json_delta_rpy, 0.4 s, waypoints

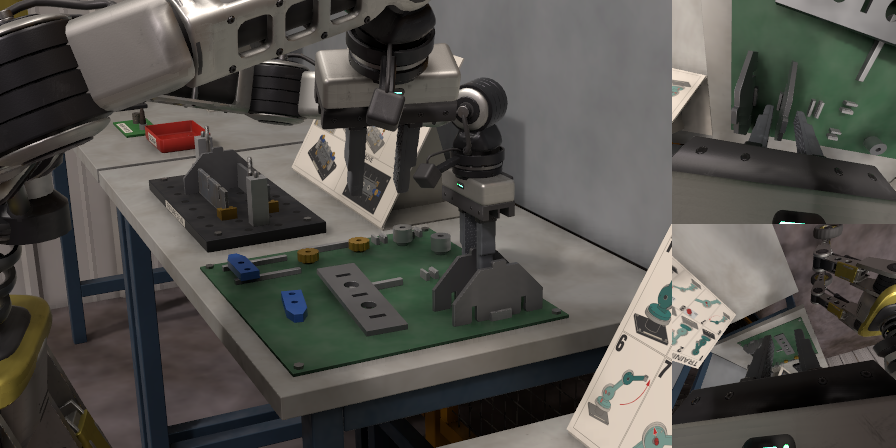R 399 -278 1128, -4 40 -92, -100 -8 1, 30. L 575 143 884, 0 0 -100, -30 96 0, 30. Base. Camera 294 -1198 1395, 7 95 -32, 100 -8 -4

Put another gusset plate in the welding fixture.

{"right": {"position": {"x": -0.2, "y": -0.4, "z": 1.0}, "rotation": {"roll": 0.8, "pitch": -0.2, "yaw": -0.5}}, "left": {"position": {"x": 0.0, "y": -0.2, "z": 0.4}, "rotation": {"roll": 0.0, "pitch": -0.1, "yaw": 0.0}, "grip": 0.00}, "base": {"forward": -0.3, "left": 0.0, "turn_left": 0.0}}
